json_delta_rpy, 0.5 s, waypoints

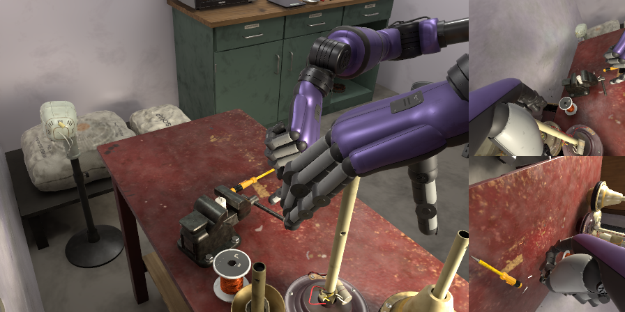R 884 80 113, 79 22 -57, -50 76 -41, 0, tips 57 137 165, 50 192 212, 9 71 112, -17 66 103, -38 66 95. L 645 458 310, 0 0 -100, -100 0 0, 168, tips 26 19 216, 37 -183 218, 7 -183 219, -22 -184 213, -49 -181 180. Camera 719 992 746, 20 -81 -55, -97 -25 1

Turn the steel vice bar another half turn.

{"right": {"position": {"x": -9.0, "y": 56.1, "z": -19.8}, "rotation": {"roll": -0.3, "pitch": 0.8, "yaw": 0.3}, "thumb": {"thumb_x": -0.2, "thumb_y": -0.3, "thumb_z": 0.0}, "index": {"index_x": 0.6, "index_y": -0.1, "index_z": 0.7}, "middle": {"middle_x": 0.0, "middle_y": 0.0, "middle_z": -0.1}, "ring": {"ring_x": -0.1, "ring_y": 0.1, "ring_z": -0.3}, "little": {"little_x": -0.3, "little_y": -0.5, "little_z": -0.5}}, "left": {"position": {"x": 0.1, "y": 0.0, "z": -0.1}, "rotation": {"roll": 0.0, "pitch": -0.1, "yaw": 0.0}}}
